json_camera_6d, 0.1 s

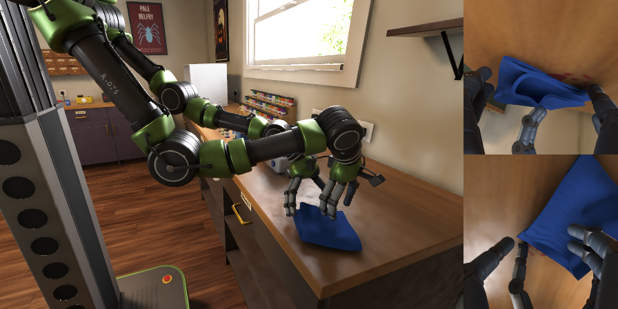R 281 138 576, 2 93 38, -82 23 -53, 67, tips 0 -42 144, 12 41 146, -12 42 145. L 225 150 611, 11 95 -28, 95 -2 30, 120, tips 0 69 146, 12 -68 147, -12 -68 147. Camera 1257, -2 -93 -38
{"right": {"position": [0.281, 0.138, 0.576], "rotation": [0.579, 0.299, -0.758, -0.815, 0.230, -0.532], "gripper": 0.067, "thumb": [0.000, -0.042, 0.144], "index": [0.012, 0.041, 0.146], "middle": [-0.012, 0.042, 0.145]}, "left": {"position": [0.225, 0.150, 0.611], "rotation": [-0.283, 0.296, 0.912, 0.953, -0.018, 0.302], "gripper": 0.120, "thumb": [0.000, 0.069, 0.146], "index": [0.012, -0.068, 0.147], "middle": [-0.012, -0.068, 0.147]}}

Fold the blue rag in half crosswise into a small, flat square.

{"right": {"position": [0.299, 0.132, 0.558], "rotation": [0.706, 0.251, -0.663, -0.708, 0.279, -0.649], "gripper": 0.064, "thumb": [0.000, -0.040, 0.145], "index": [0.012, 0.039, 0.147], "middle": [-0.012, 0.040, 0.146]}, "left": {"position": [0.224, 0.151, 0.611], "rotation": [-0.285, 0.296, 0.911, 0.953, -0.012, 0.302], "gripper": 0.118, "thumb": [0.000, 0.068, 0.146], "index": [0.012, -0.068, 0.147], "middle": [-0.012, -0.068, 0.147]}}
